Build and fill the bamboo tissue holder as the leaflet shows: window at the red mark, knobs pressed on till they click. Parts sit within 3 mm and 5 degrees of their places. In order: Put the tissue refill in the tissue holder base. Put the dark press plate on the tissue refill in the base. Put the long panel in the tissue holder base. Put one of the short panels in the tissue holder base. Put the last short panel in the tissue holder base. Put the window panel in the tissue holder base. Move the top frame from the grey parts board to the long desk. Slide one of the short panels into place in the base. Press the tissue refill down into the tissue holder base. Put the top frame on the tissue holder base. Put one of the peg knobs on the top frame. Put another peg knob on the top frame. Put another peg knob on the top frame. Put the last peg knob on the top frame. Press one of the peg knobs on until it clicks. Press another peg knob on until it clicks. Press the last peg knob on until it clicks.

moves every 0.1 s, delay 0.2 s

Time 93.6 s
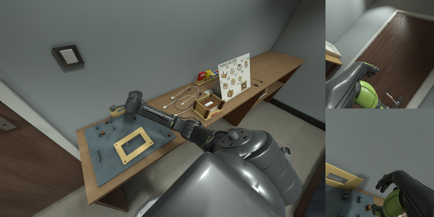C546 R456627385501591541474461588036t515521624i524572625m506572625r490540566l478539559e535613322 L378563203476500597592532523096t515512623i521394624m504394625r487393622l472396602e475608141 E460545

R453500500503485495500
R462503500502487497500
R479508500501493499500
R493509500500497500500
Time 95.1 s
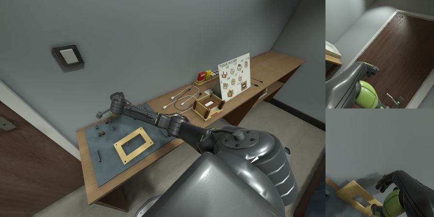C546 R432630386498589545448460576036t515521624i524572625m506572625r490540566l478539559e519607324 L378563203476500597592532522096t515512623i521394624m504394625r487393622l472396602e475608141 E460545

R498508503
R496516506500500499500
R496518504
R498515502
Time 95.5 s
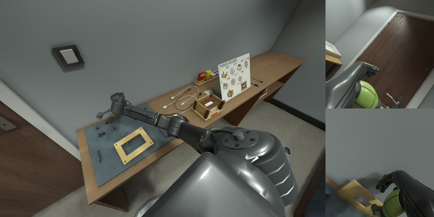C546 R431632386498589545448460576036t515521624i524572625m506572625r490540566l478539559e518607323 L378563203476500597592532522096t515512623i521394624m504394625r487393622l472396602e475608141 E460545

R500514500
R501512500
R501507500
hold
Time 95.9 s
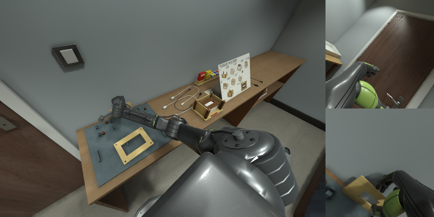C546 R430639387499589545448461576036t515521624i524572625m506572625r490540566l478539559e517608322 L378563203476500597592532522096t515512623i521394624m504394625r487393622l472396602e475608141 E460545

hold
R501498500499500499500t500505500i500495500m500495500
R501498500498500499500
R501497500497500498500t500505500i500495500m500495500
R502497499496500497500t500504500i500495500m500495500
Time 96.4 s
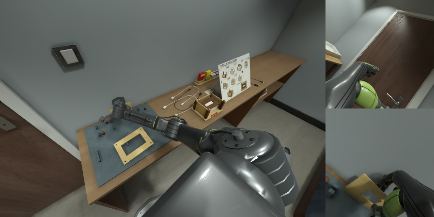C546 R430640387499589545448461576034t515522624i524571625m506571625r490540566l478539559e516609321 L378563203476500597592532522096t515512623i521394624m504394625r487393622l472396602e475608141 E460545

R502497499496500498500t500504500i500495500m500495500
R501498499496500498500t500504500i500495500m500495500
R501497499496500497500t500504500i500495500m500495500
R501497499496500497500t500504500i500495500m500495500
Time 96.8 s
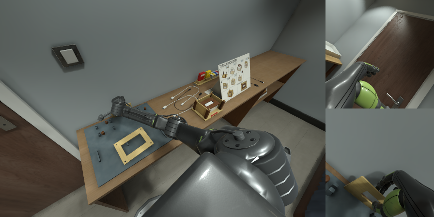C546 R431639387502592540447467578021t515528624i524564625m506564625r490540566l478539559e516607322 L378563203476500597592532522096t515512623i521394624m504394625r487393622l472396602e475608141 E460545

R501497499497500498500t500504500i500495500m500495500
R502498500498500499500t500504500i500495500m500495500
Rt500504500i500495500m500495500
R501499500499500500500t500504500i500494500m500494500
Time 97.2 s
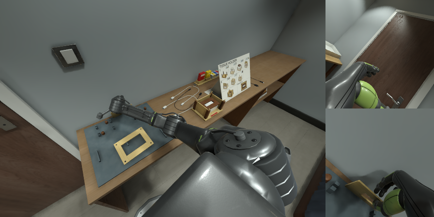C546 R431639386505593535446473580010t515533624i524558626m506558626r490540566l478539559e514606323 L378563203476500597592532522096t515512623i521394624m504394625r487393622l472396602e475608141 E460545

Rt500504500i500495500
Rt500501499i499499499m500499499
Rt501507498i499498499m500498498r500500499
Rt501512496i498496498m500496497r500500497l501500497
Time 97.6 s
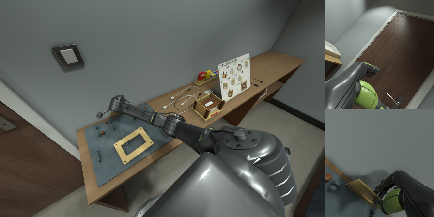C546 R431638386506594534445475580002t515536625i524553626m506553626r490540566l478539559e514605323 L378563203476500597592532522096t515512623i521394624m504394625r487393622l472396602e475608141 E460545

Rt501514496i498494498m500494497
R501498500r500500497
R501493500t501513496i499492497m499493497r500500497l501501498
R502487499l501501498
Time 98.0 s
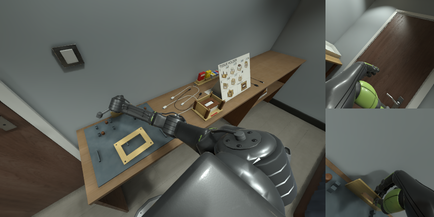C546 R431639386506594534445475580000t515538624i523553626m507553625r491540564l479539557e514605323 L378563203476500597592532522096t515512623i521394624m504394625r487393622l472396602e475608141 E460545

R503482497r500500497l500501498e504495506
R504480495
R504486497i498494497r499500497l500500498
R502494499
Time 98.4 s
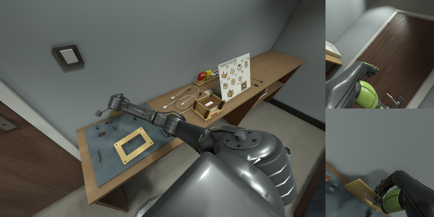C546 R432634385506594534445475580000t515538624i524552625m506553626r491540561l479540555e515605324 L378563203476500597592532522096t515512623i521394624m504394625r487393622l472396602e475608141 E460545

Rr500501498l500501498
hold
R502499500
R508492501r499501499l500501499
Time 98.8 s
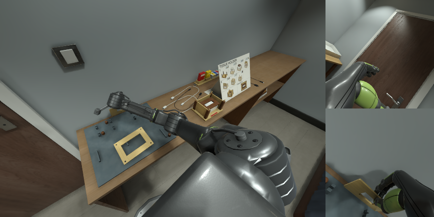C546 R433631384506594534445475580000t515538624i524552625m506553626r490540557l479541552e516604325 L378563203476500597592532522096t515512623i521394624m504394625r487393622l472396602e475608141 E460545

R516486501500500499500
R531482502499500499500
R544483502498500499500r500502499
R551483503
